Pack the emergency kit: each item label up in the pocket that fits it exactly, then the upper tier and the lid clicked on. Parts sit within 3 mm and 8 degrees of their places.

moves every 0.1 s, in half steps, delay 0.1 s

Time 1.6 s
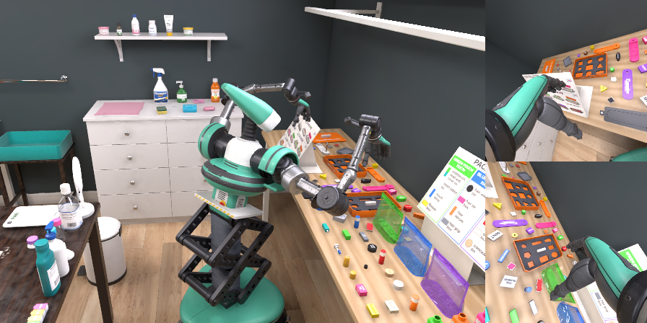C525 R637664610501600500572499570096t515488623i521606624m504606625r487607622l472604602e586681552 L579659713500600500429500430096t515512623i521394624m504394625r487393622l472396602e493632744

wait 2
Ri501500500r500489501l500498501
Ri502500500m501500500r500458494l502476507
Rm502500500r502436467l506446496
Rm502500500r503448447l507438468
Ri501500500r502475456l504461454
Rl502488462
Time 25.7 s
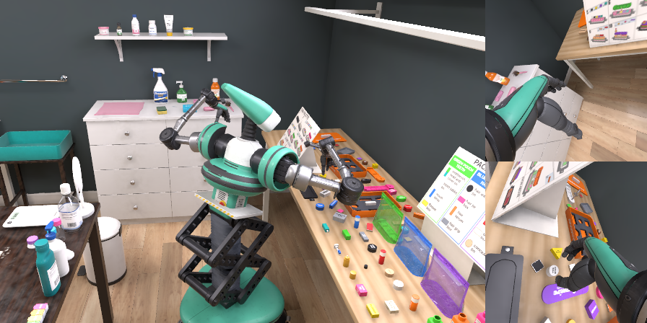C525 R614722704501600500539500592043t515517625i524575625m506576626r490541566l478539559e616696600 L474690794500600500438500422096t515512623i521394624m504394625r487393622l472396602e407692731

hold
hold
hold
R500508498
R500520498
R500534498
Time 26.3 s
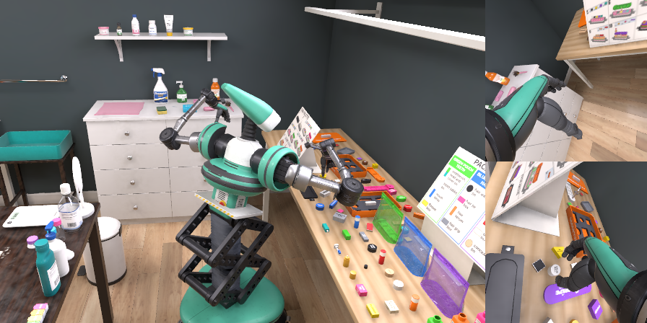C525 R614724703500600500539500592043t515517625i524575625m506576626r490541566l478539559e616697599 L474690794500600500438500422096t515512623i521394624m504394625r487393622l472396602e407692731

R499540498
R499540498
R499538498
R500532500
R500526500
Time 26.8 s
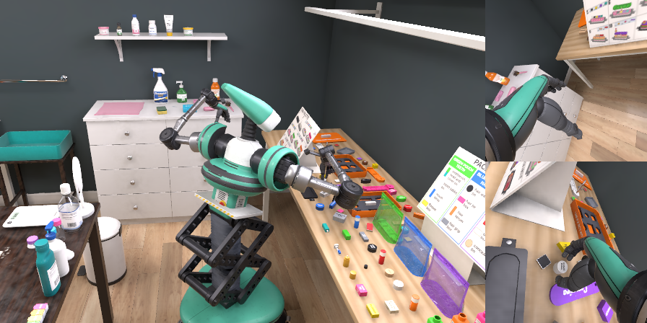C525 R613732703500600500539500592043t515517625i524575625m506576626r490541566l478539559e614699597 L474690794500600500438500422096t515512623i521394624m504394625r487393622l472396602e407692731

R500518500e499498496
R500512498
R500506498
hold
hold
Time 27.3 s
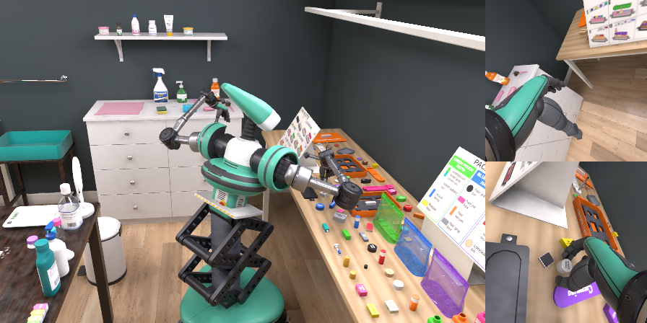C525 R614737703501600501539499592043t515518625i524575625m506576625r490541566l478539559e614699596 L474690794500600500438500422096t515512623i521394624m504394625r487393622l472396602e407691731

R500492498t499501500
R500480498
R500480500
hold
hold
R500498500
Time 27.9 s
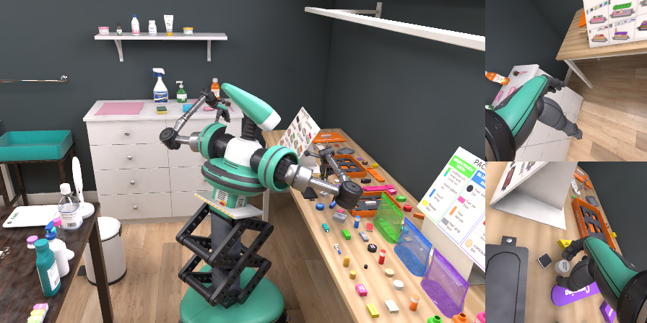C525 R613734703500600500539500592042t515518624i524575625m506576626r490541566l478539559e614699597 L474690794500600500438500422096t515512623i521394624m504394625r487393622l472396602e407692731

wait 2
Rt500503500i500498500m500496500
Rt500509500i500492500m500491500
Rt500512500i500488500m500487500
Rt500512500i500488500m500489500
Rt501503499i500499500m500497499
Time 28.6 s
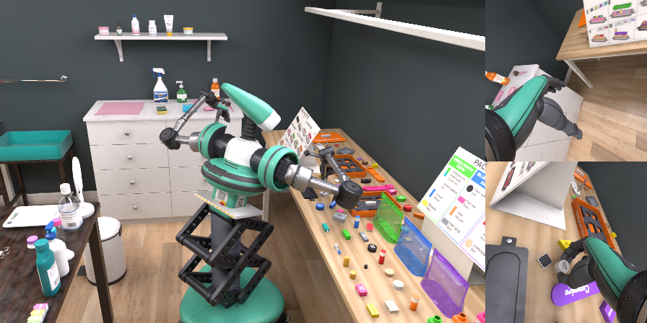C525 R613734703500600500539500592025t515527625i524567626m507566626r490541566l478539559e614699597 L474690794500600500438500422096t515512623i521394624m504394625r487393622l472396602e407692731

Rt501508498i499499499m500497498r500500498l501501498
Rt502514496i499496498m499495497r500500497
Rt501514496i499494498l501501497
R500496500t501514496i499492498m500492497r500500497
R500480500m500492497r500500497l500500498
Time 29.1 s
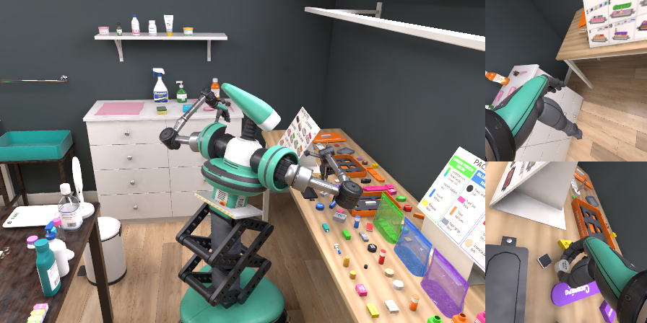C525 R613734703500600500539500592022t515529624i524567625m506565625r490541563l479540557e614699597 L474690794500600500438500422096t515512623i521394624m504394625r487393622l472396602e407692731

R500456500l500500498
R500426502r500500497l500500498
R502402507500502500500
R507388522500508502500r500501497l500501498
R512384538499514504500e517464574
